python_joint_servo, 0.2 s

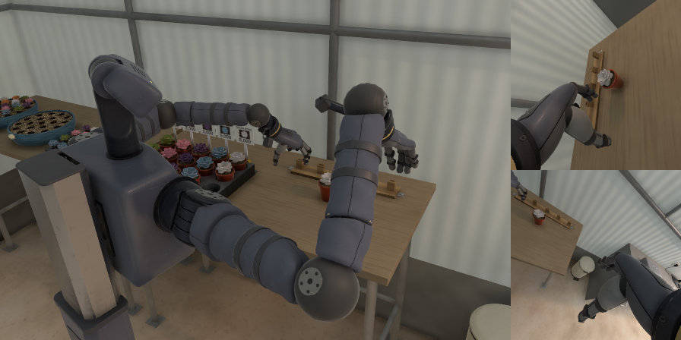R joints 61 100 -17 113 101 -93 20, 364 -450 389, 0 0 -100, 100 0 0, 96, tips 15 -12 123, 21 106 124, 4 106 125, -13 107 122, -28 104 102. L joints 87 23 -87 85 59 -62 21, 647 31 144, 17 20 -96, -75 67 1, 84, tips 15 3 124, 24 -96 125, 6 -96 125, -10 -40 66, -22 -40 60. Torso joints 646. Base. Camera -381 -840 875, 61 62 -49, 69 -72 -6
right.servo_j([1.069, 1.741, -0.297, 1.971, 1.765, -1.631, 0.345])
right.gripper.move(0.096)
right.move_thumb(0.015, -0.012, 0.123)
right.move_index(0.021, 0.106, 0.124)
right.move_middle(0.004, 0.106, 0.125)
right.move_ring(-0.013, 0.107, 0.122)
right.move_little(-0.028, 0.104, 0.102)
left.servo_j([1.513, 0.399, -1.518, 1.482, 1.036, -1.086, 0.374])
left.gripper.move(0.084)
left.move_thumb(0.015, 0.003, 0.124)
left.move_index(0.024, -0.096, 0.125)
left.move_middle(0.006, -0.096, 0.125)
left.move_ring(-0.010, -0.040, 0.066)
left.move_little(-0.022, -0.040, 0.060)
torso.move(0.646)
base.move(0.000, 0.000, 0.000)

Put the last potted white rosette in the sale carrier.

right.servo_j([1.070, 1.743, -0.299, 1.971, 1.766, -1.630, 0.345])
left.servo_j([1.508, 0.234, -1.504, 1.256, 1.054, -1.048, 0.293])
left.move_ring(-0.010, -0.040, 0.065)
left.move_little(-0.021, -0.040, 0.060)
